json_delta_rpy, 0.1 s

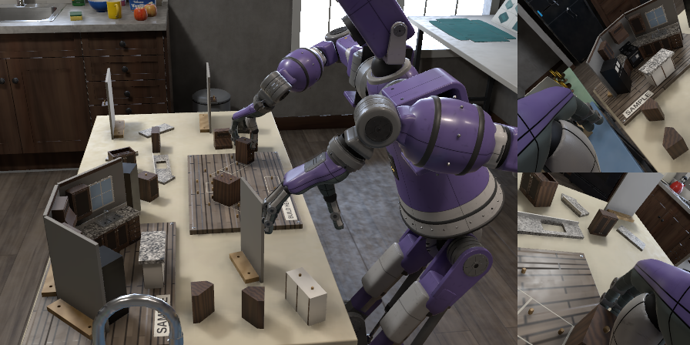R 372 -404 80, 0 1 -100, 73 -69 -1, 42, tips 15 16 124, 23 72 125, 6 72 125, -10 43 56. L 348 424 289, 0 1 -100, -98 18 0, 96, tips 15 12 123, 21 -106 124, 4 -106 125, -13 -107 122. Base. Camera 534 1313 831, -11 -89 -44, -99 12 1

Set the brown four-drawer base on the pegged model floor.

{"right": {"position": {"x": -0.5, "y": -0.7, "z": -2.5}, "grip": 0.28, "thumb": {"thumb_x": -2.0, "thumb_y": -0.1, "thumb_z": 1.0}}}
